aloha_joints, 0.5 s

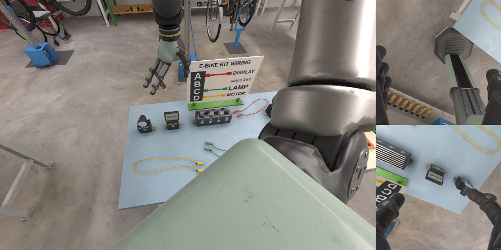R joints -35 139 44 109 -73 35 57, 497 -287 426, 0 0 -100, 0 100 0, 84, tips 0 -56 145, 23 102 129, 0 46 146, -23 102 129. L joints 162 45 -126 125 -82 49 -113, 384 250 516, 0 0 -100, 0 -100 0, 126, tips 0 76 145, 23 -74 147, 0 -74 147, -23 -74 147. Torso joints 925. Base. Head -38 54. Camera 112 -46 762, 46 -37 -81, -62 -78 0
[2.822, 0.788, -2.206, 2.178, -1.429, 0.853, -1.969, 1.00, 0.000, 0.076, 0.145, 0.023, -0.074, 0.147, 0.000, -0.074, 0.147, -0.023, -0.074, 0.147, -0.611, 2.430, 0.765, 1.898, -1.273, 0.611, 0.990, 0.67, 0.000, -0.056, 0.145, 0.023, 0.102, 0.129, 0.000, 0.046, 0.146, -0.023, 0.102, 0.129, 0.925, 0.000, 0.000, 0.000, -0.671, 0.941]

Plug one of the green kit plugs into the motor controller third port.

[2.824, 0.786, -2.204, 2.180, -1.431, 0.855, -1.968, 1.00, 0.000, 0.076, 0.145, 0.023, -0.074, 0.147, 0.000, -0.074, 0.147, -0.023, -0.074, 0.147, -0.611, 2.431, 0.767, 1.900, -1.273, 0.611, 0.993, 0.45, 0.000, -0.040, 0.138, 0.023, 0.103, 0.129, 0.000, 0.034, 0.133, -0.023, 0.103, 0.129, 0.925, 0.000, 0.000, 0.000, -0.671, 0.941]
